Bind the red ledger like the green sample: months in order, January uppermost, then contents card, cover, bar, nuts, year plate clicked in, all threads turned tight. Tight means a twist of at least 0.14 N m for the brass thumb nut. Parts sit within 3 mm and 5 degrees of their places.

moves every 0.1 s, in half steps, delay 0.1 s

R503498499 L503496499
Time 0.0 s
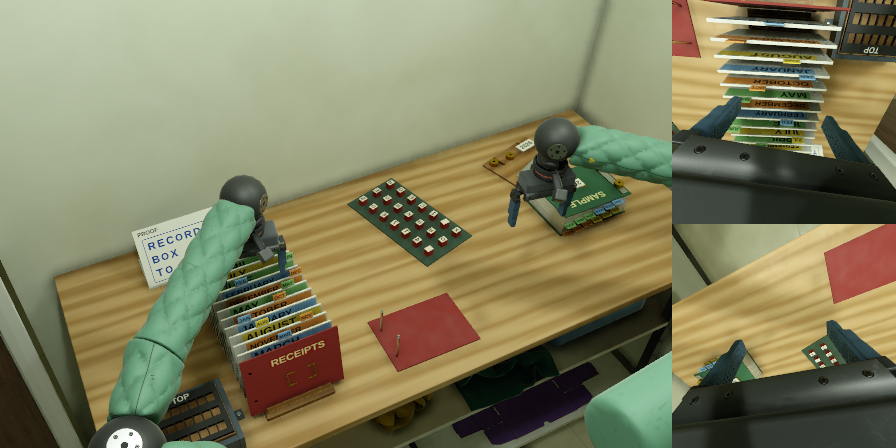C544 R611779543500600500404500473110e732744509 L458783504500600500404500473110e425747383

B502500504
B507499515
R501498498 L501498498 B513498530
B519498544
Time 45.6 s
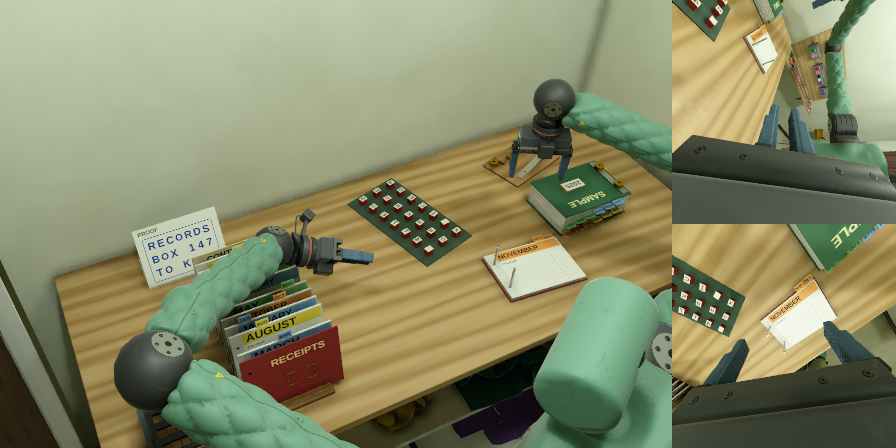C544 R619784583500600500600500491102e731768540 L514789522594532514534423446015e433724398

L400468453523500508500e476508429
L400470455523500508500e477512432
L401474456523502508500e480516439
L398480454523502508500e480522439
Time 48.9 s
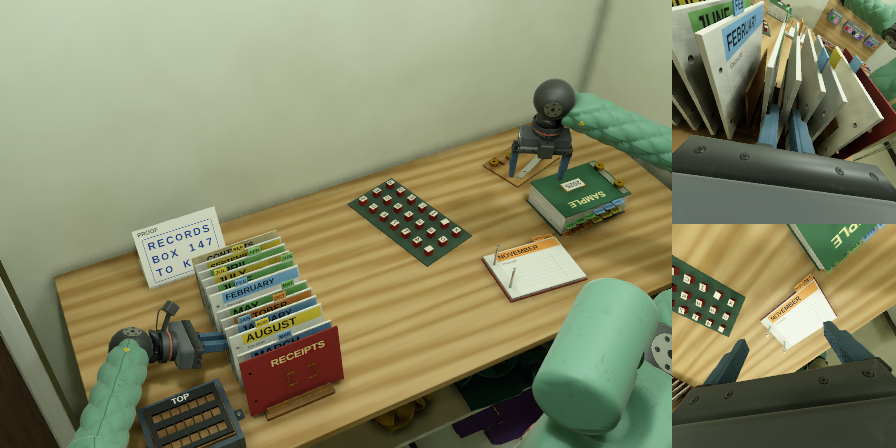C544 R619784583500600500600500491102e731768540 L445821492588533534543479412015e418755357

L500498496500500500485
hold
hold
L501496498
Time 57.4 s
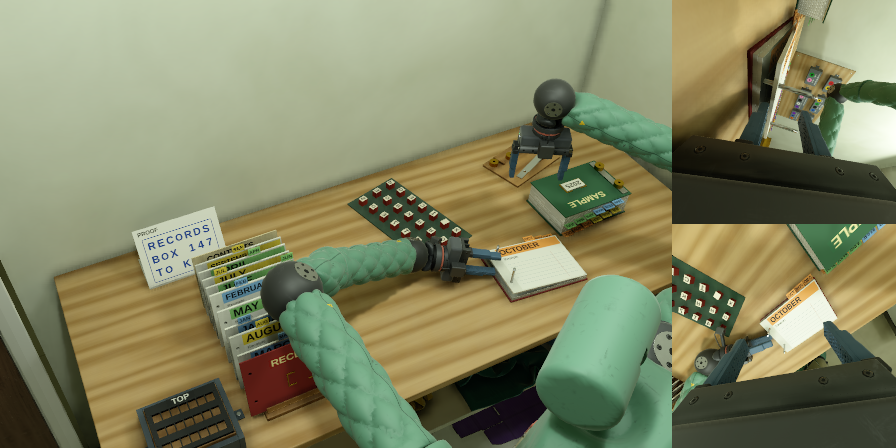C544 R619784583500600500600500491102e731768541 L596832557599515500515401504035e478757469

L408452476513500505500
L410442481517502505500
L406436482519502506500e458454456
L404438481519502506500e459452452
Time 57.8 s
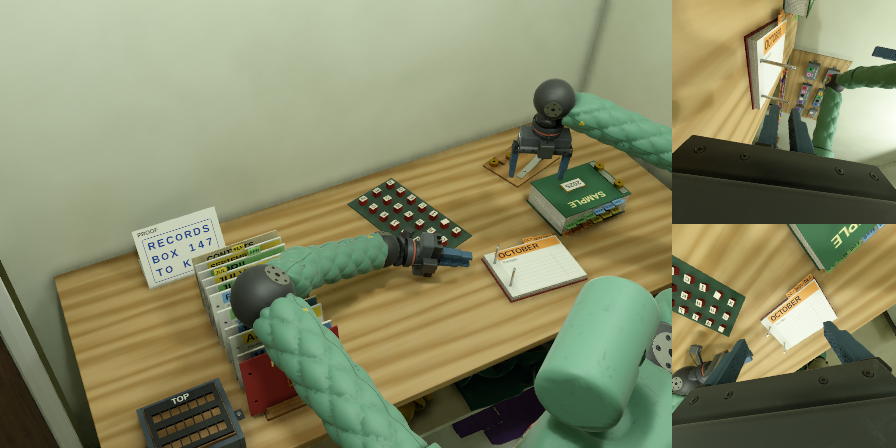C544 R619784583500600500600500491102e731768541 L576821553598519501519402493015e466747458

L404440481521500507500e458458450
L401442482521500507500e460466450
L402444480521502507500e463470449
L404446481519502506500e466476453
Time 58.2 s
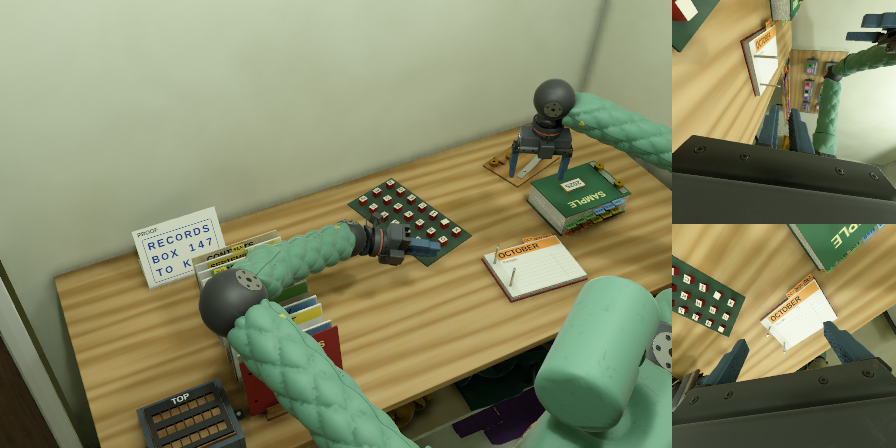C544 R619784583500600500600500491102e731768541 L556809549597523504524405478015e456736445

L401448482519500506500e467478451
L398448480521500507500e467478449
L398452478521502507500e469484450
L398452480522502505500e470490453
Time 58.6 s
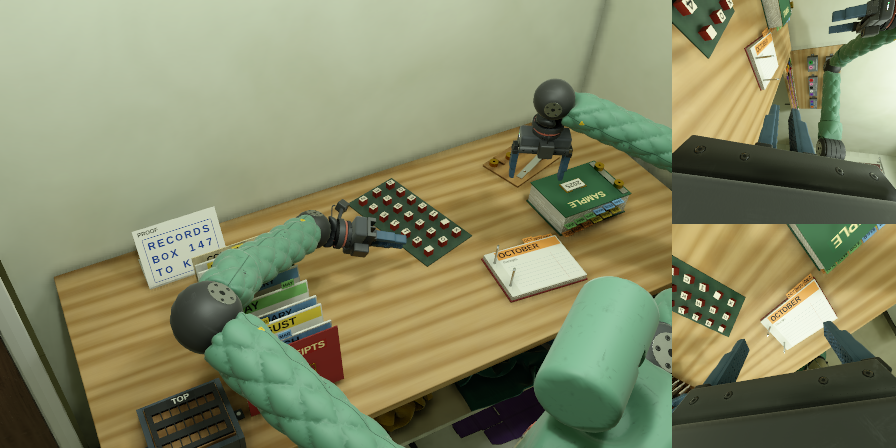C544 R619784583500600500600500491102e731768541 L534799546596527508528411464015e447730431

L397454482524500506500e471496455
L398458480523500508500e473498456
L396460480521502507500e476500459
L396462480521500507500e477504462
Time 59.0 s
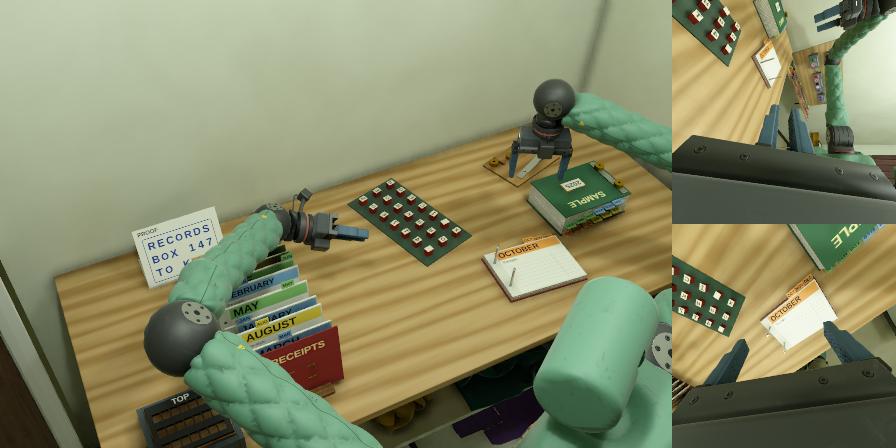C544 R619784583500600500600500491102e731768540 L512791542595530512532419450015e441727419

L396464480521500507500e477508462
L389466479523500508500e478512465
L389468479523502508500e480516470
L393474481523502508500e480522474
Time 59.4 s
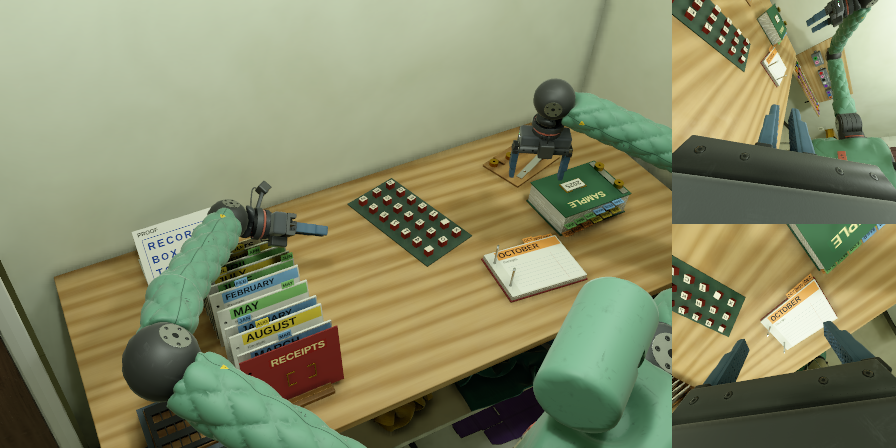C544 R619784583500600500600500491102e731768540 L489784539593532517535430438015e435727408

L391476480524500506500e480522474
L389480479524500506500e483524480
L389486479523500508500e485528485
L389490479523500508500e485534489
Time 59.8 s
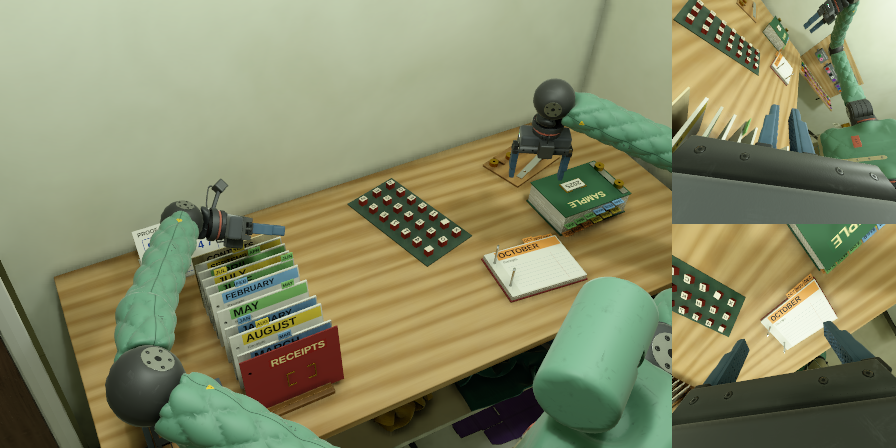C544 R619784583500600500600500491102e731768540 L465780535592534522538444427015e431730400

L391496480523500508500e485538494
L391504480523500508500e487542501
L393514481523500508500e488546508
L391524480523500508500e488552512
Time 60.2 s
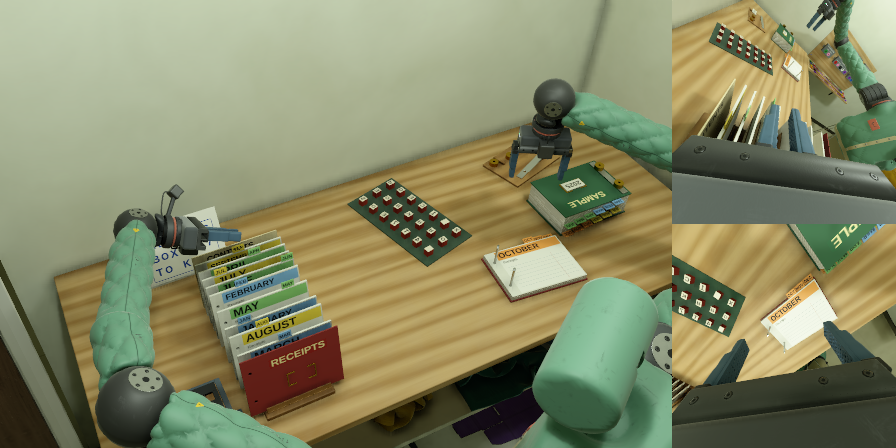C544 R619784583500600500600500491102e731768540 L442782531590534528541459418015e427737395

L398540480521500507500e490558518
L404554481521500507500e492564525
L420570483517500505500e494570530
L432582486514500504500e497574533
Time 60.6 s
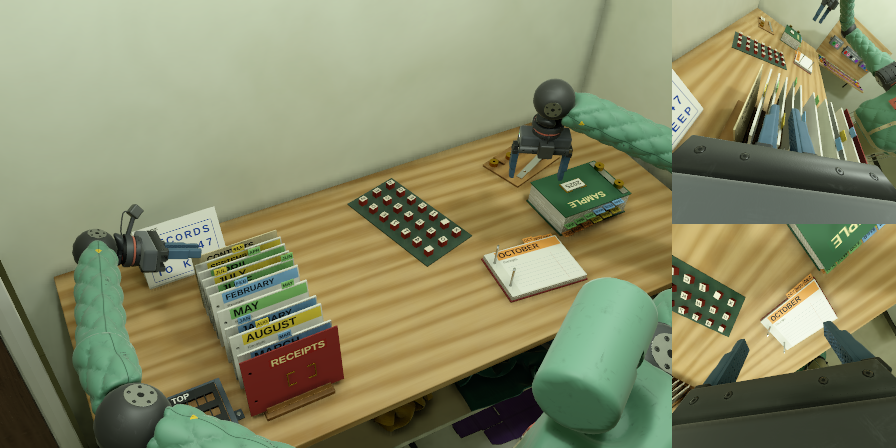C544 R619784583500600500600500491102e731768540 L422793528588534533542473413015e425748396

L452592490510500502500e500576537
L471592492507500503500e502568536
L485578494
L492552494502500501500
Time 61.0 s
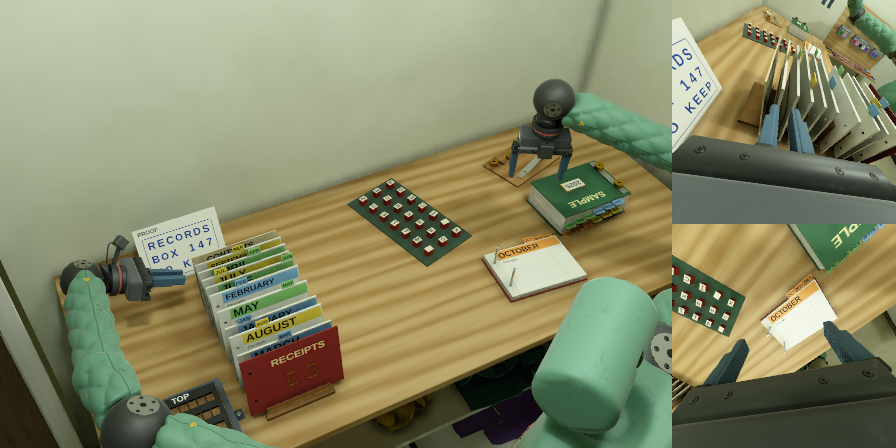C544 R619784583500600500600500491102e732768540 L414812527588534534543479412015e424760399

L497524497
L499506497
hold
L500498496
hold
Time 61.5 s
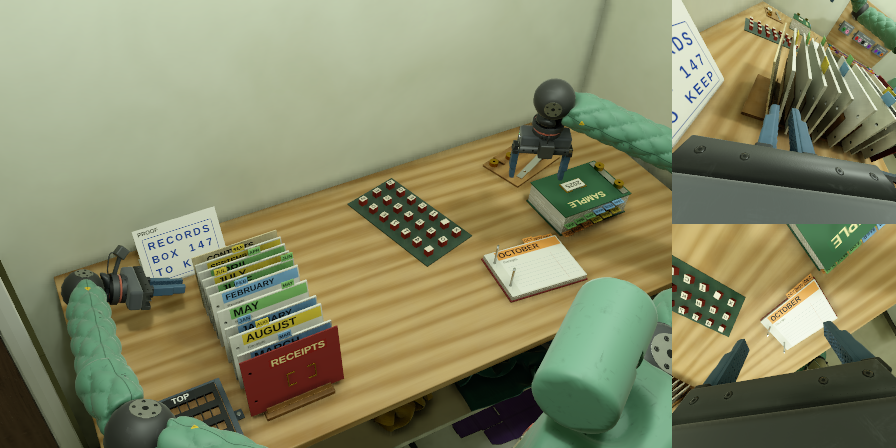C544 R619784583500600500600500491102e732768540 L413816527588533534543479412015e424762400

hold
L520504504
L540512513
L549516517e507510525
L548516516
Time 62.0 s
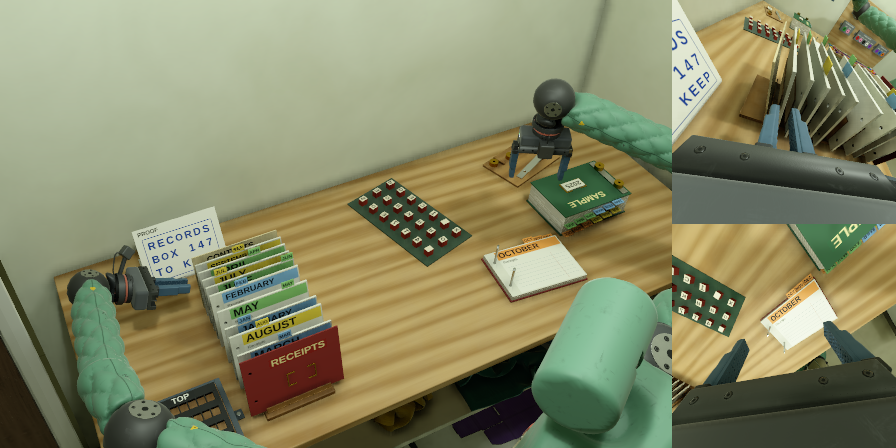C544 R619784583500600500600500491102e732768540 L419818529588533534543479412015e424762400

L537510511
L524508506
L514502502
L509500499
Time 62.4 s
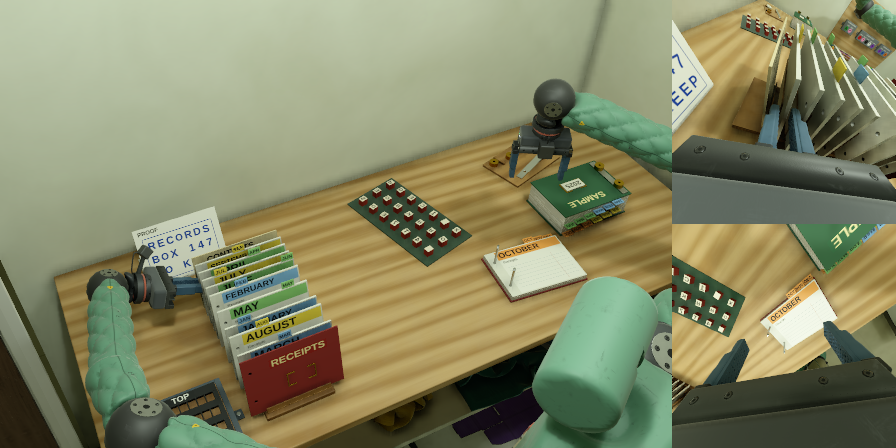C544 R619784583500600500600500491102e731768540 L426821531588533534543479412015e424762400

hold
hold
L499496497500500500485
hold
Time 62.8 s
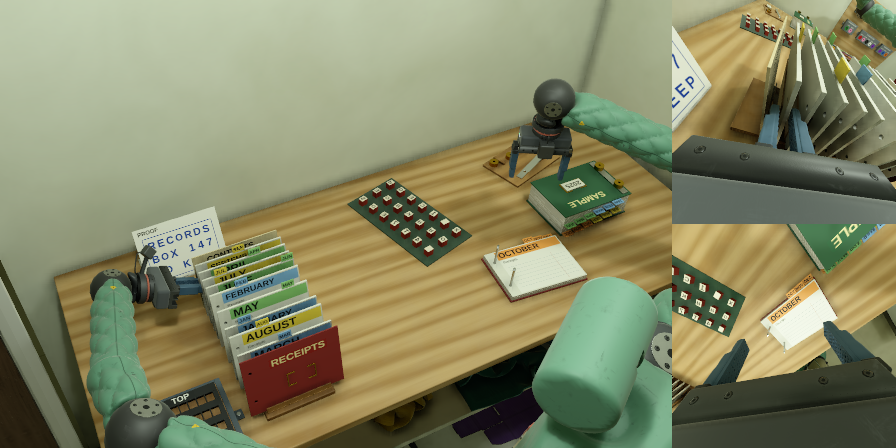C544 R619784583500600500600500491102e732768540 L426821532588533534543479412015e424762400

hold
L502498496
hold
hold
L500476500
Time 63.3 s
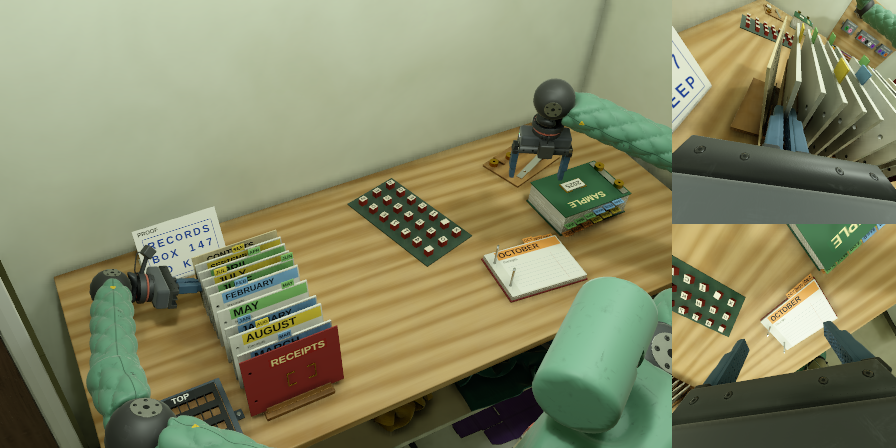C544 R619784583500600500600500491102e732768540 L426821532588533534543479412005e424762400

L499450502e507486518
L495416507e510470522
L493398510e513466525
L491384516e516466529
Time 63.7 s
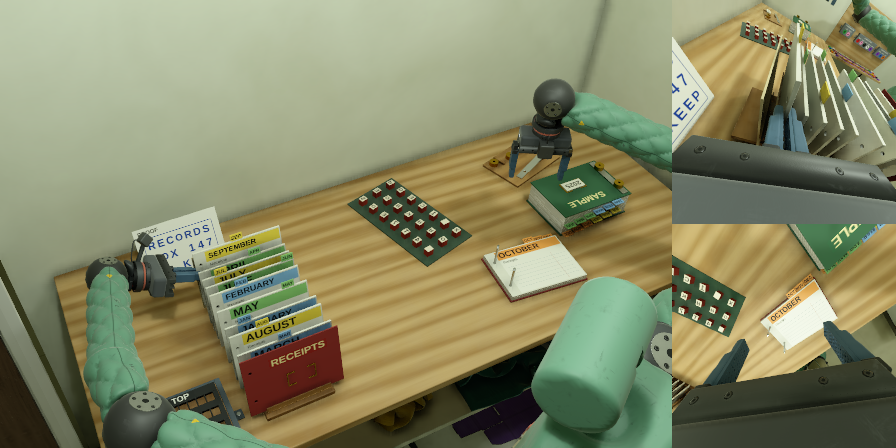C544 R619784583500600500600500491102e732768540 L425806533588534534543479412005e425755401

L491386516e517468531
L493384517e519468536
L496388516e519472536
L508410512499500497500e519476532
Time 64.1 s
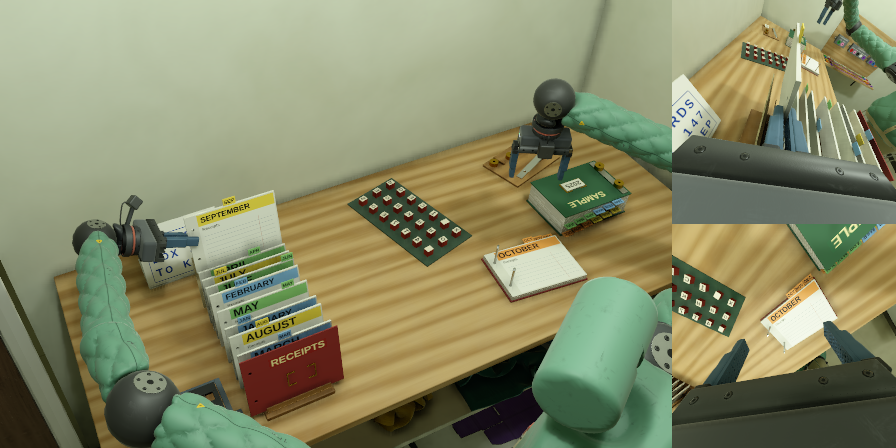C544 R619784583500600500600500491102e732768540 L424783537588534534543479412005e428745403

L526428511495500496500
L557462509489500495500
L586486508483500493500
L603498507480500491500e510484517
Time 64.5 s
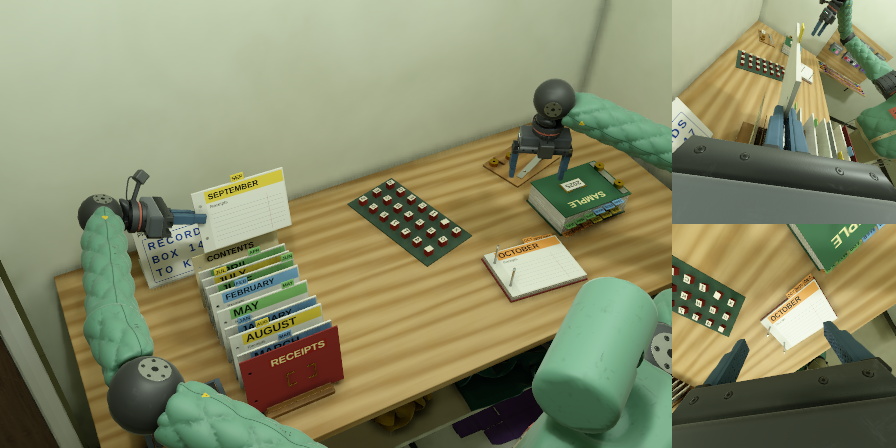C544 R619784583500600500600500491102e731768540 L435774540588534532542471414005e430739404

L609500509478500491500e514482523
L612504508478500491500e516482529
L612506508478502491500
L612508508478502491500
